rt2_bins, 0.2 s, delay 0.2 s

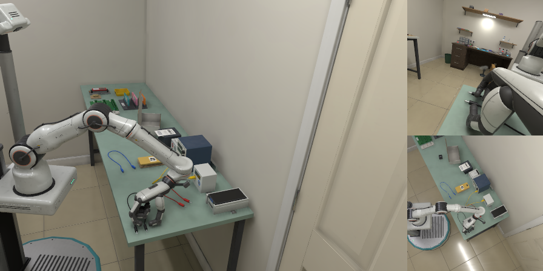R 588 -166 9, -7 -46 -89, -92 -32 23, 11, tips 24 44 155, 25 89 157, 9 62 106, -14 57 94, -30 55 85. Base. Camera 762 -1201 962, 3 90 -44, 100 1 9

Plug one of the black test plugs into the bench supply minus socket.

0 128 128 128 128 128 128 235 128 128 128 128 128 128 128 128 128 128 128 128 128 128 128 128 128 128
